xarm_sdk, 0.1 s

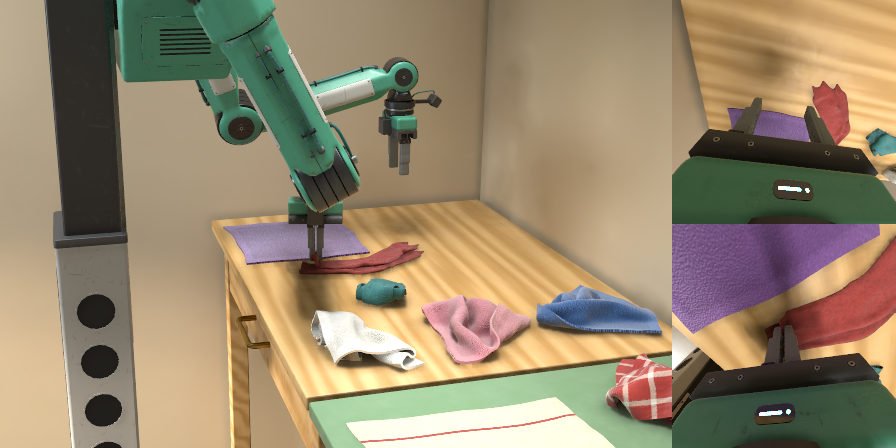R 334 146 170, -1 -2 -100, 97 -26 0, 4. L 573 323 303, 0 0 -100, 0 -100 0, 64. Base. Camera -136 -1748 846, 25 92 -30, 97 -26 0
right.set_servo_cartesian([333.7, 145.8, 170.3, -179.8, 1.3, 75.1])
right.set_gripper_position(27)
left.set_servo_cartesian([573.2, 322.7, 303.3, 180.0, -0.1, 0.2])
left.set_gripper_position(492)
base.move(0.0, 0.0, 0.0)

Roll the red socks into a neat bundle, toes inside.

right.set_servo_cartesian([333.3, 143.3, 170.5, -179.8, 1.4, 75.6])
right.set_gripper_position(29)
left.set_servo_cartesian([572.9, 322.8, 303.4, 180.0, -0.1, 0.2])
base.move(0.0, -0.1, 0.0)
